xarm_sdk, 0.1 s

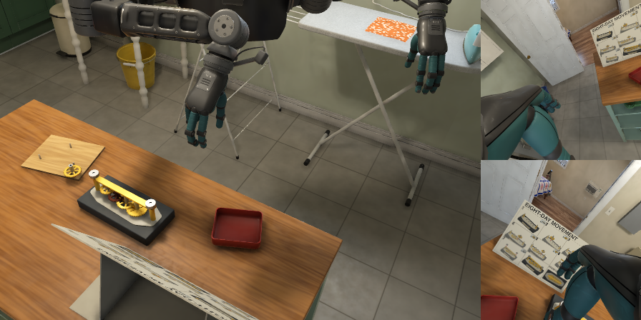R 580 -28 326, 0 1 -100, 87 -49 0, 63, tips 15 7 124, 24 83 125, 6 87 125, -10 41 67. L 381 467 377, 0 0 -100, -100 0 0, 96, tips 15 12 123, 21 -106 124, 4 -106 125, -13 -107 122. Base. Camera 1291 45 906, -73 0 -68, -3 100 3
right.set_servo_cartesian([580.1, -28.3, 325.7, -179.7, -0.3, 61.0])
right.set_gripper_position(557)
right.move_thumb(15.2, 7.3, 124.4)
right.move_index(23.9, 83.4, 125.5)
right.move_middle(5.9, 86.9, 125.4)
right.move_ring(-9.7, 40.6, 66.6)
left.set_servo_cartesian([381.3, 467.2, 377.4, -180.0, 0.1, -90.0])
left.set_gripper_position(850)
left.move_thumb(15.0, 12.0, 123.1)
left.move_index(21.1, -105.6, 124.2)
left.move_middle(4.0, -106.2, 125.3)
left.move_ring(-12.6, -106.9, 121.5)
base.move(0.0, 0.0, 0.0)

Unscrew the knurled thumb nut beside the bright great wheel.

right.set_servo_cartesian([584.3, -55.2, 304.7, -180.1, 0.0, 39.0])
right.set_gripper_position(377)
right.move_thumb(15.2, 18.3, 124.4)
right.move_index(23.9, 72.4, 125.5)
right.move_middle(5.8, 74.9, 125.4)
right.move_ring(-9.7, 40.6, 66.5)
left.set_servo_cartesian([381.4, 467.1, 377.4, -180.0, 0.0, -90.0])
base.move(-0.1, -0.2, 0.0)
